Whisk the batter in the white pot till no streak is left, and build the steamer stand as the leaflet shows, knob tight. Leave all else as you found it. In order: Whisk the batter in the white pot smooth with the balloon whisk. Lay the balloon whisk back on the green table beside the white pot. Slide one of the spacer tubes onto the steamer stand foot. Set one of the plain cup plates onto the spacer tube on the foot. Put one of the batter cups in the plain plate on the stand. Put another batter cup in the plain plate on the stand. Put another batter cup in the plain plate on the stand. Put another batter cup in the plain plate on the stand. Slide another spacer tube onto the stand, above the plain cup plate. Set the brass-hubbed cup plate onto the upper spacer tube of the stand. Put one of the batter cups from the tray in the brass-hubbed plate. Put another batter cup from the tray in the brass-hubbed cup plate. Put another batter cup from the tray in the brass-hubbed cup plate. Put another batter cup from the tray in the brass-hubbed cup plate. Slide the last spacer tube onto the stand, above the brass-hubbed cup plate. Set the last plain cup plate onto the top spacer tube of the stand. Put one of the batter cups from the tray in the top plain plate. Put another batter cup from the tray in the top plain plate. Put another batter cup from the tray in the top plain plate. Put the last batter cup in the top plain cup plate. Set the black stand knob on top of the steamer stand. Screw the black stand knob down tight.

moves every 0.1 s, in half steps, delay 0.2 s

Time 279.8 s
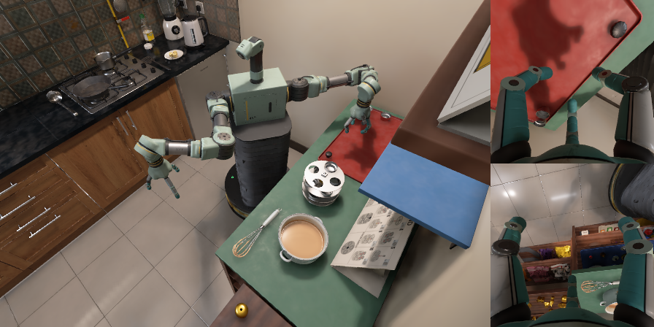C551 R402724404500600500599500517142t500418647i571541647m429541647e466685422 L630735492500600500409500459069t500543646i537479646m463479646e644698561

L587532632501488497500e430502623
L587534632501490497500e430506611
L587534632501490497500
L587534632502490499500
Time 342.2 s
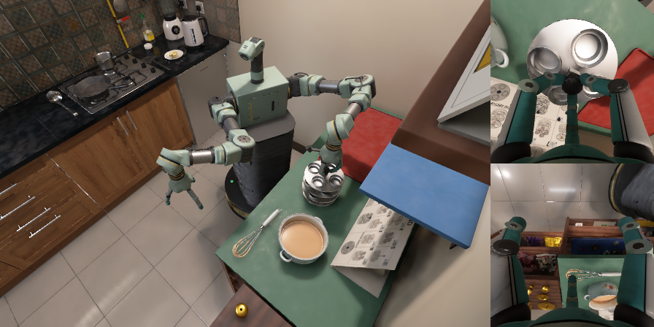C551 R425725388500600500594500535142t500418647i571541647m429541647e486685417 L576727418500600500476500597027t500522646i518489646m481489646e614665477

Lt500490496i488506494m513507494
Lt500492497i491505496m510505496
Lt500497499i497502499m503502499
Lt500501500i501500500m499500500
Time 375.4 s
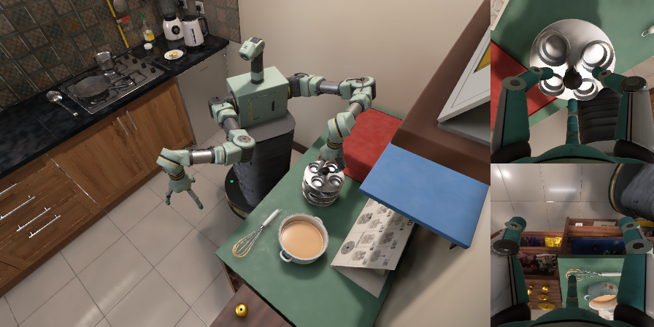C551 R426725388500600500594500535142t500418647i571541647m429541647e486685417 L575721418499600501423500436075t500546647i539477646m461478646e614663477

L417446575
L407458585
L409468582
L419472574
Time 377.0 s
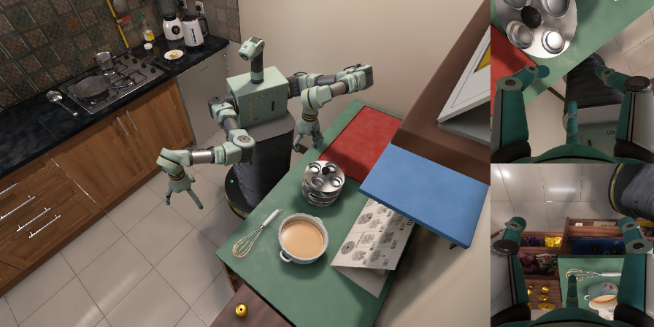C551 R425725388500600500594500535142t500418647i571541647m429541647e486685417 L553705437500600500423500437079t500548647i541476646m459477646e609654479

hold
hold
hold
hold
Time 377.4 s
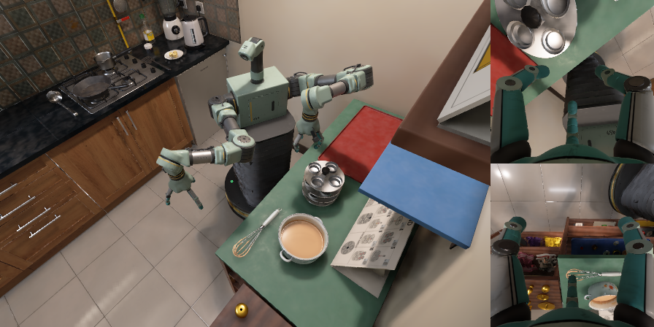C551 R425725388500600500594500535142t500418647i571541647m429541647e486685417 L553705437500600500423500437079t500548647i541476646m459477646e609654479

hold
hold
hold
hold
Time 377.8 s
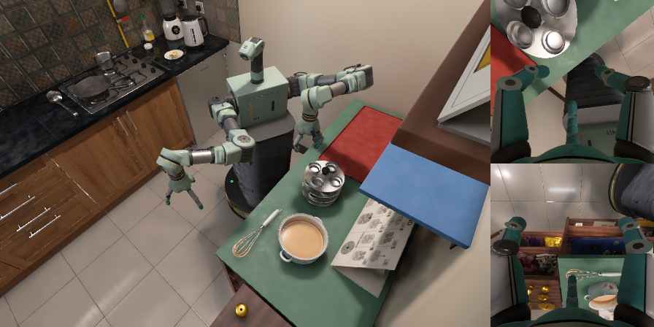C551 R425725388500600500594500535142t500418647i571541647m429541647e486685417 L553705437500600500423500437079t500548647i541476646m459477646e609654479

done
